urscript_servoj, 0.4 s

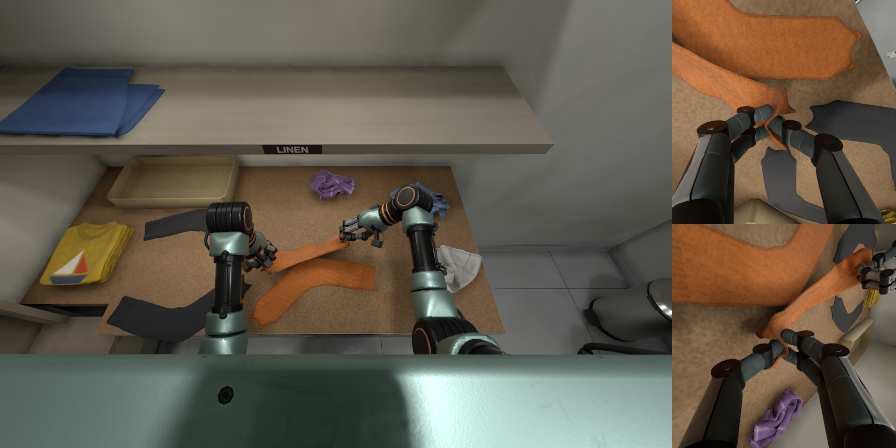R joints 13 -7 84 36 -95 -84, 491 -28 902, 0 68 -73, 0 73 68, 0, tips 0 -9 145, 12 4 146, -12 3 146. L joints -1 -6 113 -7 -112 -46, 401 212 901, 0 0 -100, -72 69 0, 0, tips 0 -7 141, 12 -19 145, -12 -20 145. Torso joints 816. Base. Head 0 58. Camera 122 0 1563, 53 0 -85, 0 -100 0
servoj([0.2342, -0.1305, 1.4636, 0.6247, -1.6559, -1.4718]) # right
rq_move(255) # right
set_thumb([0.000, -0.009, 0.145]) # right
set_index([0.012, 0.004, 0.146]) # right
set_middle([-0.012, 0.003, 0.146]) # right
servoj([-0.0168, -0.1102, 1.9718, -0.1154, -1.9499, -0.8090]) # left
rq_move(255) # left
set_thumb([0.000, -0.007, 0.141]) # left
set_index([0.012, -0.019, 0.145]) # left
set_middle([-0.012, -0.020, 0.145]) # left
set_torso([0.816])
set_base([0.000, 0.000, 0.0000])
set_head([0.0009, 1.0115])

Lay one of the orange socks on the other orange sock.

servoj([0.2147, -0.1305, 1.4874, 0.6247, -1.6606, -1.4718]) # right
set_thumb([0.000, 0.015, 0.131]) # right
set_index([0.012, -0.015, 0.136]) # right
set_middle([-0.012, -0.015, 0.136]) # right
servoj([-0.0384, -0.1139, 1.9953, -0.1100, -1.9528, -0.8097]) # left
set_thumb([0.000, -0.021, 0.131]) # left
set_index([0.012, -0.003, 0.139]) # left
set_middle([-0.012, -0.006, 0.140]) # left
set_base([0.000, 0.000, -0.0003])
set_head([-0.0004, 1.0109])
